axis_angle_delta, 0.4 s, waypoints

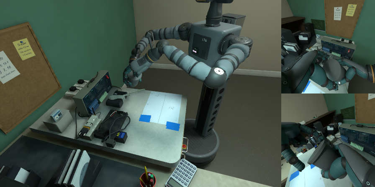R 499 -102 973, 0 84 -54, 100 0 0, 49, tips 15 13 124, 21 79 125, 4 76 125, -12 77 121, -28 85 108. L 501 -81 1048, -2 -56 -83, -100 1 2, 94, tips 15 9 123, 24 -99 126, 6 -101 126, -10 -42 58, -22 -41 52. Camera 774 586 1455, -32 -72 -61, -88 46 -8

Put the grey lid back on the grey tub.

right position: 0.0 0.0 0.0; rotation: -0.93 0.29 -0.22 0.1; gripper: 3.4; thumb: 0.1 3.0 -0.5; index: 0.0 -1.5 -0.2; middle: 0.1 -1.0 -0.3; ring: 0.0 -0.8 -0.2; little: 0.0 -0.1 0.0
left position: -0.1 0.3 0.6; rotation: 1.00 0.05 -0.03 0.9; gripper: 9.6; thumb: 0.0 0.2 0.0; index: 0.0 -0.4 -0.1; middle: 0.0 -0.3 0.0; ring: 0.0 0.2 0.6; little: 0.0 0.1 0.5
